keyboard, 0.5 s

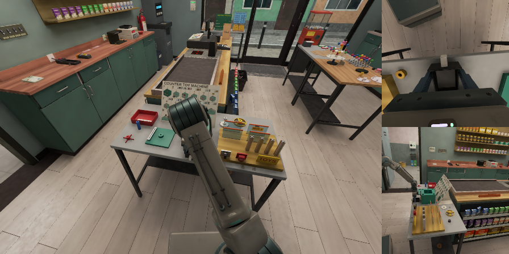R 4 734 592, 0 100 0, -98 0 22, 68. Base. Head -1 41. Camera 734, 0 66 75, 100 0 0

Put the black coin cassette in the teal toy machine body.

> a2 r40 s8 i4 l1
